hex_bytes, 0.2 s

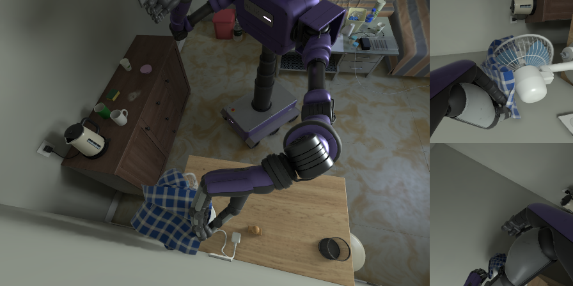R -245 449 988, 40 -17 -90, -91 5 -41, 168, tips 26 -18 216, 37 182 218, 7 183 219, -22 184 213, -49 181 180. L -81 618 52, -41 54 -73, 90 11 -43, 0, tips 31 -79 216, 37 -102 223, 8 -79 215, -22 -88 213, -48 -92 191. Camera 992, -9 88 47, 99 11 0

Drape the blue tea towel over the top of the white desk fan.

800800800800800800000800800800800800800800800800800800800800800800800800800800800800FFF7F582D80D7FE7DB80C8027E38078007EF8007FD7EF800
